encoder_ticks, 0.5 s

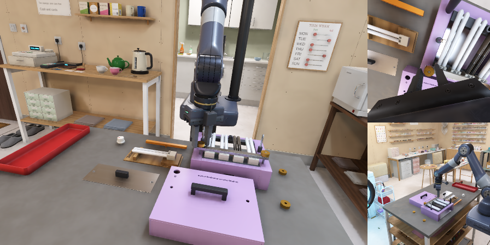R joints -5 41 87 0 52 150, 523 42 985, 0 -1 -100, -58 81 0, 32. Torso joints 591. Base. Camera 1094 84 1290, -91 -16 -39, -20 98 6
1988,2519,3032,2044,2643,3752,32,591,0,0,2048

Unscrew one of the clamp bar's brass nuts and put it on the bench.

1988,2519,3032,2043,2645,3782,19,591,0,0,2048
